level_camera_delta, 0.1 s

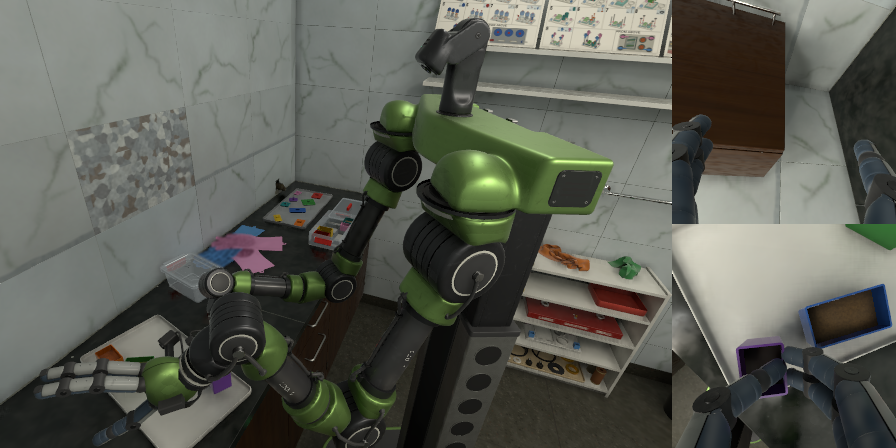R -267 788 654, -19 98 -5, -60 -7 80, 0, tips 0 -6 144, 12 7 146, -12 6 146. L -317 467 308, -93 14 -33, 10 98 14, 126, tips 0 75 145, 12 -74 147, -12 -74 147. Base. Camera 866, 3 46 89, 100 -6 0

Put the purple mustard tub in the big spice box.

R500497500500500500500t500525484i500479489m500478487 L500500500i500500500m500500500 B500500500
